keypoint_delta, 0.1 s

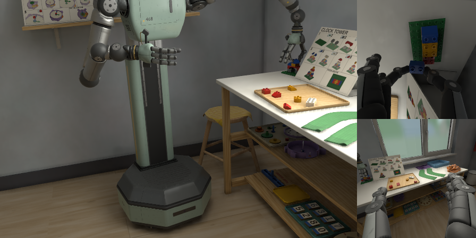R -29 232 1432, 99 7 -12, -12 2 -99, 126, tips 0 -75 145, 23 74 147, 0 74 147, -23 74 147. L 634 401 1999, -2 100 -6, 96 4 27, 24, tips 0 22 144, 23 -80 144, 0 -20 146, -23 -77 145. Base. Camera 1253, -2 34 94, 100 7 0

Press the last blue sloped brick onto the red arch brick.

R500500500500500500500500500 L520508509489500499520502500t500469485i500500500m500545471r500500500 B500500500
